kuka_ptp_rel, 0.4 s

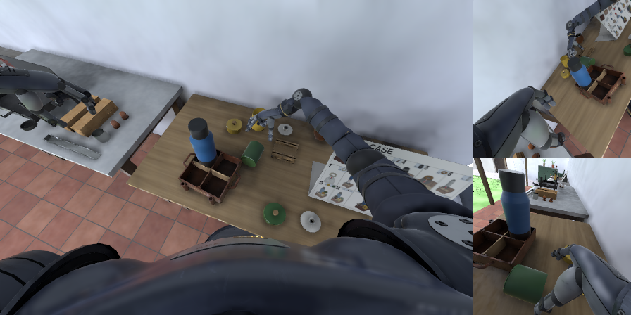R joints 45 31 -43 68 89 -73 -30, 561 -147 134, -36 26 -90, 60 80 -1, 96, tips 15 -10 124, 24 104 125, 6 104 126, -10 40 66, -21 39 60. L joints 113 87 -99 104 115 -72 -33, 455 389 400, 0 -1 -100, -64 77 0, 56, tips 15 -11 125, 24 -82 125, 6 -82 125, -10 -40 66, -21 -40 59. Torso joints 747. Base. Head -5 60. Camera 117 -6 704, 50 -4 -87, -9 -100 0

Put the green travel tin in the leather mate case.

R: PTP_REL {A1 1.66, A2 -3.57, A3 0.31, A4 -11.11, A5 2.25, A6 -2.51, A7 -9.26}
R: GRIP(95.6)
L: PTP_REL {A1 0.00, A2 -0.05, A3 0.00, A4 0.04, A5 -0.04, A6 0.02, A7 0.09}
L: GRIP(56.2)
